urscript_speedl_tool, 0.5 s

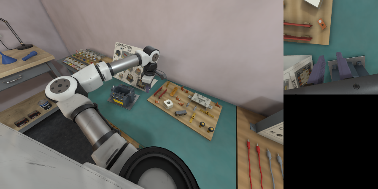R 42 420 439, 0 100 0, -38 0 -93, 26. Base. Head 20 47. Camera 551, 0 73 68, 100 0 0

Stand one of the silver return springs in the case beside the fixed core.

speedl(in_tool([0.234, -0.048, 0.021, 0.00, 0.00, -0.06]), a=5)
rq_move(196)
set_base([0.000, 0.000, 0.000])
set_head([0.00, 0.00])
